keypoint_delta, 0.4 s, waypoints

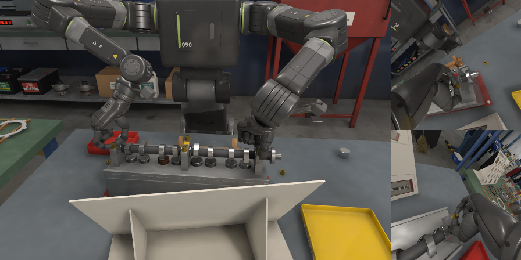R -237 423 643, 0 100 0, -83 0 -56, 2, tips 18 34 107, 19 57 109, 7 45 63, -11 42 56, -22 42 51. L 152 423 595, 0 100 0, 8 0 -100, 2, tips 18 -34 106, 19 -58 109, 6 -45 63, -10 -42 56, -22 -41 51. Base. Camera 582, -1 50 86, 100 2 0

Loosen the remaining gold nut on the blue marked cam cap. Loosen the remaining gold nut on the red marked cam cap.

R500500498485500505517500495t502519488i504480486m500500500r500500500l501499501 L500500497513500511489500489t502481489i503520486m500500500r499500501l500500500 B500500500
